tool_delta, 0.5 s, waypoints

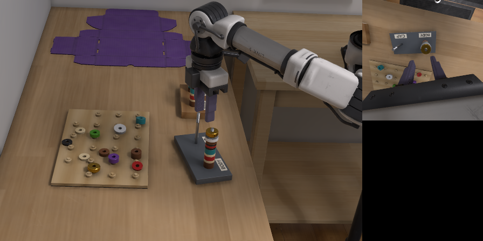R 96 697 1179, 4 100 3, 45 1 -89, 38. Base. Camera 866, 3 52 85, 100 -6 0

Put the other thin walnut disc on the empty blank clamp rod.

R458468500506509433497
